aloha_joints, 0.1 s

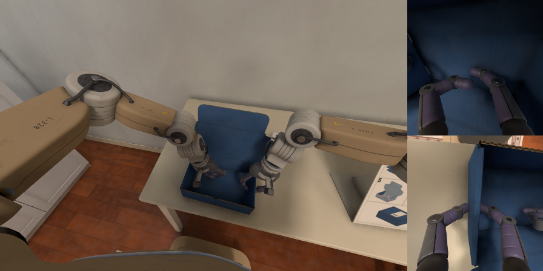R joints 82 15 -100 86 -70 2 72, 377 -100 818, -13 19 -97, 4 98 18, 14, tips 0 -18 143, 0 13 144. L joints 88 10 -117 93 -44 -11 78, 405 47 796, 13 -29 -95, 4 96 -29, 0, tips 0 -1 145, 0 -11 108. Torso joints 503. Base. Camera 118 17 1372, 65 15 -75, 22 -98 0
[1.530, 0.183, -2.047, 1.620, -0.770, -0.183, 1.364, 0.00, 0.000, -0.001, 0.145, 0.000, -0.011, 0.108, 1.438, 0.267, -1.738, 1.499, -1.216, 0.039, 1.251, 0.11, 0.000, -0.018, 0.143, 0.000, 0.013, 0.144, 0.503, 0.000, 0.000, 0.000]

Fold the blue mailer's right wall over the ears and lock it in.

[1.522, 0.176, -2.054, 1.609, -0.773, -0.185, 1.362, 0.09, 0.000, 0.017, 0.153, 0.000, -0.011, 0.108, 1.435, 0.266, -1.742, 1.495, -1.215, 0.036, 1.250, 0.00, 0.000, -0.007, 0.140, 0.000, -0.004, 0.138, 0.503, 0.000, 0.000, 0.000]
